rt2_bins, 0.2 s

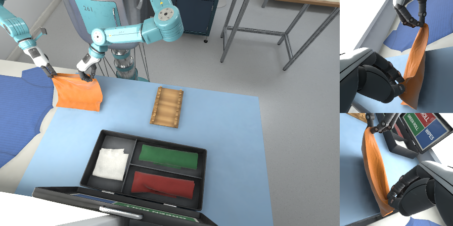R 404 -189 995, 5 4 -100, 74 67 7, 0, tips 15 44 122, 22 51 124, 4 54 124. L 404 9 1007, 5 -5 -100, -69 72 -7, 0, tips 15 -44 122, 22 -56 125, 4 -55 124. Base. Camera 894 441 1683, -46 -4 -89, -14 99 3

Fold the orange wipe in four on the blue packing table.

0 119 128 123 128 128 128 255 128 128 128 128 128 128 128 128 128 119 129 123 128 128 128 255 128 128 128 128 128 128 128 128 128 128 128 128
